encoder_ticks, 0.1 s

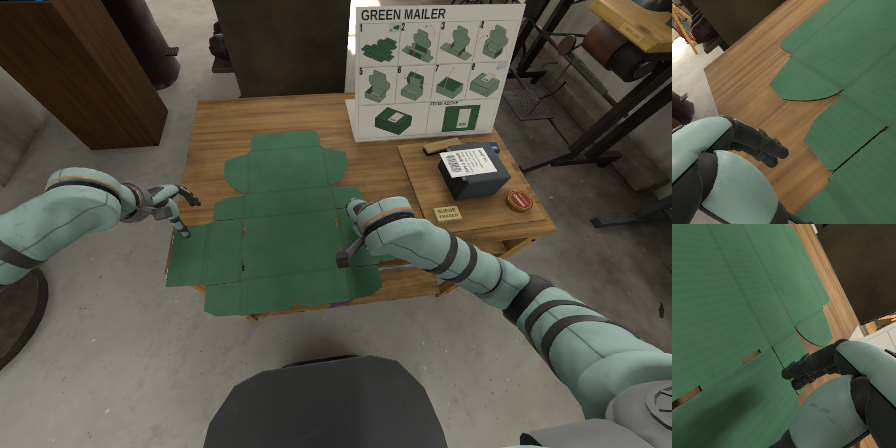R joints 39 32 -40 128 54 -125 87, 454 -114 42, 1 -17 -99, 98 22 -3, 80, tips 13 -6 104, 18 86 105, 4 86 105. L joints 41 66 -35 114 71 -74 74, 522 246 46, -12 -19 -97, -99 4 11, 71, tips 13 1 106, 18 -82 106, 4 -83 106. Torso joints 144. Base. Head -8 46. Camera 204 -10 534, 48 -10 -87, -13 -99 4
2493,2414,1593,3503,2665,622,3033,80,13,-6,104,18,86,105,4,86,105,2510,2801,1655,3349,2860,1208,2893,71,13,1,106,18,-82,106,4,-83,106,144,0,0,2048,1958,2571

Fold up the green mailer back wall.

2497,2398,1514,3537,2599,604,3005,79,13,-7,105,18,85,105,4,86,105,2495,2790,1681,3289,2901,1304,2799,65,13,-6,106,18,-78,107,4,-81,106,144,0,0,2048,1959,2570
